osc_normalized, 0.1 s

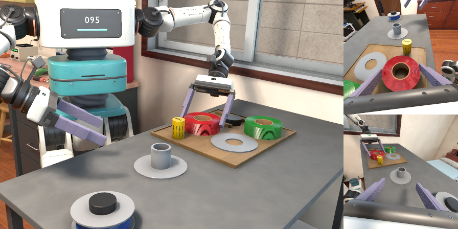R 559 -81 115, 13 86 -50, 99 -15 0, 109. L 391 305 42, 48 -55 -68, -75 -66 0, 128. Base. Camera 1381 -262 443, -86 40 -32, 41 91 4

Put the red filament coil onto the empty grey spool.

[0.000, 0.000, 0.000, 0.000, 0.000, 0.000, -0.70, 0.000, 0.000, 0.000, 0.000, 0.000, 0.000, -0.78, 0.000, 0.000, 0.000]
